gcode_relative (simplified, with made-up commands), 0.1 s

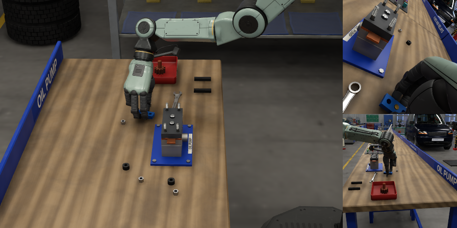R 655 -41 840, 0 0 -100, 25 97 0, 20, tips 20 36 148, 31 75 150, 8 75 150, -14 50 71. Base. Camera 471 1494 1859, 5 -83 -56, -100 -5 -2

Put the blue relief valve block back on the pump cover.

G91 G1 X-0.4 Y0.2 Z7.8 A0.0 B0.0 C0.0 S5.3
M100 (ring) 0.0 0.8 -1.6
